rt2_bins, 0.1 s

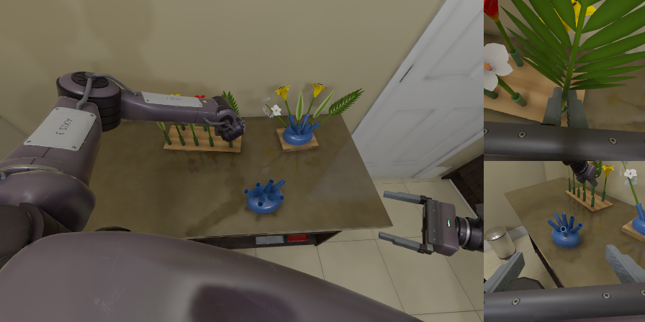R 389 -288 248, 16 91 -37, 99 -17 0, 110. L 649 235 144, 65 29 -71, 40 -92 0, 7. Base. Camera 123 19 746, 53 16 -83, 29 -96 0

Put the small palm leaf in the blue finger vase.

0 128 128 128 128 128 128 0 125 126 135 125 127 129 237 128 128 128
